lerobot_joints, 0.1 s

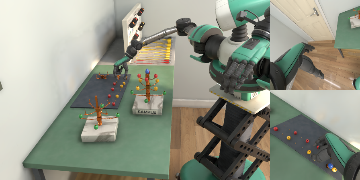R joints 91 117 -92 112 -96 39 -147, 399 -548 890, 15 22 -96, 87 -49 2, 17, tips 15 24 124, 16 69 125, 6 44 74, -10 41 66, -21 40 59. L joints 104 69 -41 121 89 -111 47, 400 268 1187, 0 0 -100, -100 0 0, 96, tips 15 12 123, 21 -106 124, 4 -106 125, -13 -107 122, -28 -104 102. Torso joints 204. Base. Camera 996 698 1537, -43 -77 -47, -86 51 -6
{"right_j1.pos": 91.0, "right_j2.pos": 117.1, "right_j3.pos": -92.0, "right_j4.pos": 112.3, "right_j5.pos": -96.0, "right_j6.pos": 38.9, "right_j7.pos": -147.0, "right_grip.pos": 18, "right_thumb_x.pos": 14.8, "right_thumb_y.pos": 24.4, "right_thumb_z.pos": 124.3, "right_index_x.pos": 15.6, "right_index_y.pos": 69.3, "right_index_z.pos": 125.0, "right_middle_x.pos": 6.2, "right_middle_y.pos": 43.7, "right_middle_z.pos": 74.3, "right_ring_x.pos": -10.2, "right_ring_y.pos": 40.6, "right_ring_z.pos": 66.1, "right_little_x.pos": -21.3, "right_little_y.pos": 39.6, "right_little_z.pos": 59.3, "left_j1.pos": 104.3, "left_j2.pos": 69.0, "left_j3.pos": -41.4, "left_j4.pos": 120.7, "left_j5.pos": 89.1, "left_j6.pos": -110.8, "left_j7.pos": 46.7, "left_grip.pos": 100, "left_thumb_x.pos": 15.1, "left_thumb_y.pos": 12.0, "left_thumb_z.pos": 123.1, "left_index_x.pos": 21.1, "left_index_y.pos": -105.7, "left_index_z.pos": 124.2, "left_middle_x.pos": 4.0, "left_middle_y.pos": -106.2, "left_middle_z.pos": 125.3, "left_ring_x.pos": -12.5, "left_ring_y.pos": -106.9, "left_ring_z.pos": 121.5, "left_little_x.pos": -28.1, "left_little_y.pos": -104.4, "left_little_z.pos": 102.2, "t1.pos": 204.0, "forward.pos": 0.0, "left.pos": 0.0, "turn_left.pos": 0.0}

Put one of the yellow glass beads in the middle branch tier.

{"right_j1.pos": 90.7, "right_j2.pos": 117.1, "right_j3.pos": -92.6, "right_j4.pos": 111.9, "right_j5.pos": -95.8, "right_j6.pos": 38.2, "right_j7.pos": -147.5, "right_grip.pos": 18, "right_thumb_x.pos": 15.2, "right_thumb_y.pos": 24.2, "right_thumb_z.pos": 124.3, "right_index_x.pos": 15.5, "right_index_y.pos": 69.1, "right_index_z.pos": 125.0, "right_middle_x.pos": 6.3, "right_middle_y.pos": 43.2, "right_middle_z.pos": 73.9, "right_ring_x.pos": -10.4, "right_ring_y.pos": 40.8, "right_ring_z.pos": 65.4, "right_little_x.pos": -20.9, "right_little_y.pos": 39.6, "right_little_z.pos": 59.3, "left_j1.pos": 104.3, "left_j2.pos": 68.9, "left_j3.pos": -41.4, "left_j4.pos": 120.7, "left_j5.pos": 89.0, "left_j6.pos": -110.9, "left_j7.pos": 46.7, "left_grip.pos": 100, "left_thumb_x.pos": 15.1, "left_thumb_y.pos": 12.0, "left_thumb_z.pos": 123.1, "left_index_x.pos": 21.1, "left_index_y.pos": -105.7, "left_index_z.pos": 124.2, "left_middle_x.pos": 4.0, "left_middle_y.pos": -106.2, "left_middle_z.pos": 125.3, "left_ring_x.pos": -12.5, "left_ring_y.pos": -106.9, "left_ring_z.pos": 121.5, "left_little_x.pos": -28.1, "left_little_y.pos": -104.4, "left_little_z.pos": 102.2, "t1.pos": 204.0, "forward.pos": 0.0, "left.pos": 0.0, "turn_left.pos": 0.0}
